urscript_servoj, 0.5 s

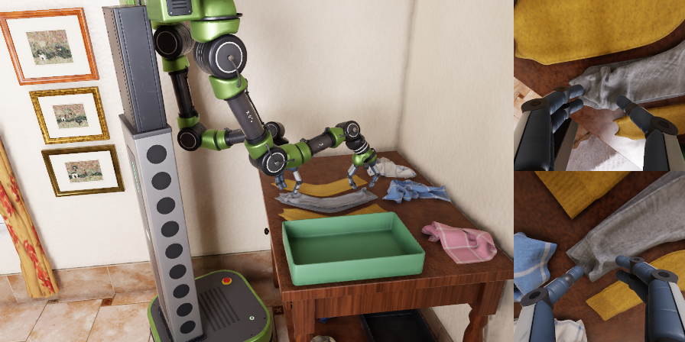R joints -3 16 83 -24 -66 -142, 627 -235 813, 0 0 -100, -85 52 0, 46, tips 0 -32 145, 12 31 146, -12 31 146. L joints -43 -2 105 20 -68 148, 373 -95 809, 0 0 -100, 30 -95 0, 46, tips 0 32 145, 12 -31 146, -12 -30 146. Torso joints 629. Base. Camera -327 -1252 1542, 39 81 -43, 89 -46 -5
servoj([-0.0492, 0.2813, 1.4434, -0.4106, -1.1480, -2.4847]) # right
rq_move(162) # right
set_thumb([0.000, -0.032, 0.145]) # right
set_index([0.012, 0.031, 0.146]) # right
set_middle([-0.012, 0.031, 0.146]) # right
servoj([-0.7429, -0.0357, 1.8264, 0.3529, -1.1846, 2.5883]) # left
rq_move(162) # left
set_thumb([0.000, 0.032, 0.145]) # left
set_index([0.012, -0.031, 0.146]) # left
set_middle([-0.012, -0.030, 0.146]) # left
set_torso([0.629])
set_base([0.000, 0.000, 0.0000])

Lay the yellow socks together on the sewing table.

servoj([0.0205, 0.2505, 1.5921, -0.3608, -1.2404, -2.5851]) # right
set_thumb([0.000, -0.033, 0.145]) # right
servoj([-0.8095, 0.0110, 1.8853, 0.3061, -1.2681, 2.6804]) # left
rq_move(161) # left
set_index([0.012, -0.031, 0.147]) # left
set_middle([-0.012, -0.031, 0.146]) # left
set_base([0.000, 0.000, 0.0002])
